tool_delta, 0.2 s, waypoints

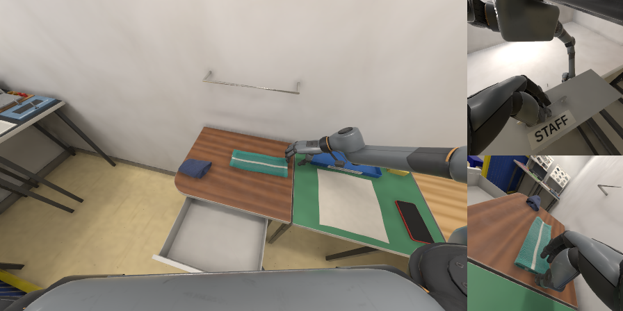R 275 567 416, -12 99 6, -92 -13 37, 34, tips 17 21 124, 26 72 125, 6 72 124, -15 72 121. L -112 727 -28, 61 31 73, -20 95 -24, 0, tips 17 -43 122, 25 -62 125, 6 -55 123, -13 -54 119. Base. Head -2 52. Camera 1442, 0 78 62, 100 0 0

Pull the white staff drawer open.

R501500499500500500501t500499500i500499500m500500500r500500500 L501499497500501501500t500501500i500501500m500500501r499499500 B500500500
